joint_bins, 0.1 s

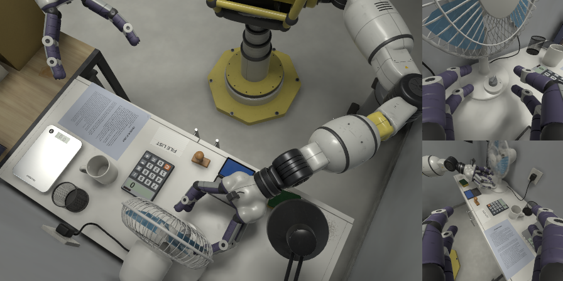R joints 104 53 -47 102 -79 86 -84, 728 -298 337, 53 58 -61, 75 -66 3, 202, tips 29 -117 235, 29 116 235, -29 116 235, -29 -116 235. L joints 99 35 -84 77 -86 32 -93, 1066 108 92, 66 -65 -39, -70 -71 0, 109, tips 29 68 234, 29 -67 235, -29 -67 235, -29 67 235. Torso joints 298. Camera 1163 274 1116, -34 -19 -92, -34 94 -7

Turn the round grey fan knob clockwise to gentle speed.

127 128 128 128 128 128 128 255 128 128 128 128 128 128 128 128 128 128 128 128 138 129 119 137 110 136 160 139 128 128 128 128 128 128 128 128 128 128 128 128 129
